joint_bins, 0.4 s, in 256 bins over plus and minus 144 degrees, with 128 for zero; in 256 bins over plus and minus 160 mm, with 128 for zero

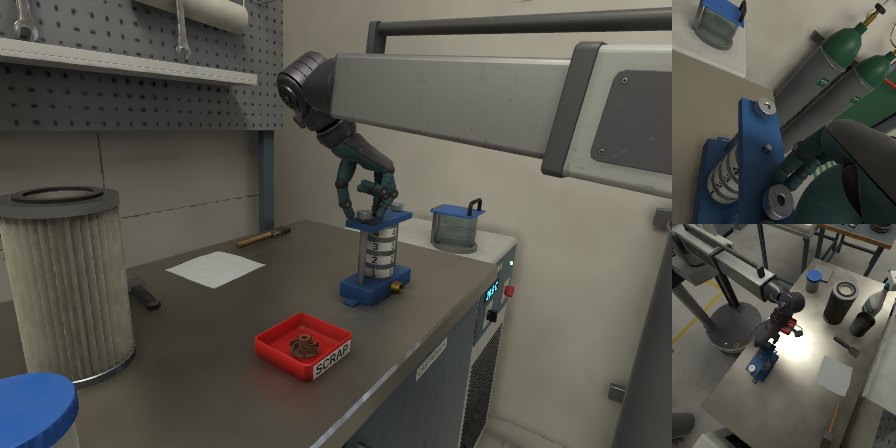R joints 6 96 247 -36 -108 104, 729 -184 166, -1 1 -100, -47 -89 0, 36, tips 15 22 122, 24 72 123, 7 73 123, -9 29 72, -17 31 63. Torso joints 694. Base. Camera 330 340 319, 64 -72 -26, -74 -67 4

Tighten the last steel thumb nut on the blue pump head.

129 129 70 129 148 100 98 128 128 128 128 128 128 128 128 128 128 129 131 128 129 133 128 128 128 128
